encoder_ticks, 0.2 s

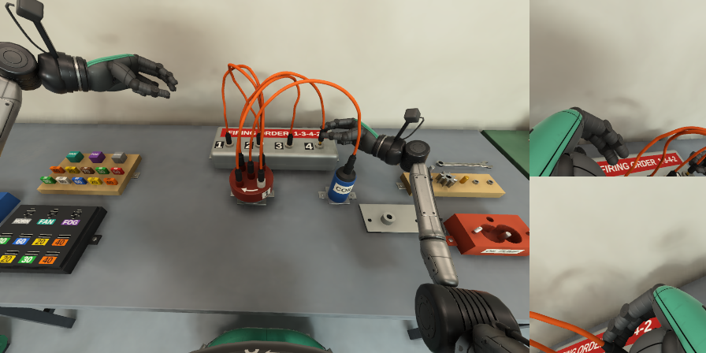R joints 27 12 6 76 82 -59 14, 611 -152 124, 8 98 -16, 100 -9 -5, 8, tips 14 33 124, 24 54 125, 7 58 126, -10 43 56, -22 42 51. L joints 36 46 -7 93 95 -67 28, 555 228 274, -4 -87 -49, -100 6 -3, 23, tips 15 -28 124, 23 -66 125, 6 -66 125, -10 -40 66, -21 -39 60. Torso joints 305. Base. Camera 110 3 498, 66 2 -75, 3 -100 0
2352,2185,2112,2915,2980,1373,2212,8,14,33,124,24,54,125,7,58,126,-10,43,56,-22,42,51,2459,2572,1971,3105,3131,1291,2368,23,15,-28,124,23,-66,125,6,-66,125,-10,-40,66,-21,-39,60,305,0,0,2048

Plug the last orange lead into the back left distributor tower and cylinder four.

2351,2182,2113,2904,2984,1374,2198,0,18,59,114,21,41,120,6,44,119,-10,44,56,-21,41,51,2459,2572,1972,3105,3131,1291,2368,23,14,-27,125,23,-65,125,6,-66,126,-10,-40,66,-21,-39,60,305,0,0,2048
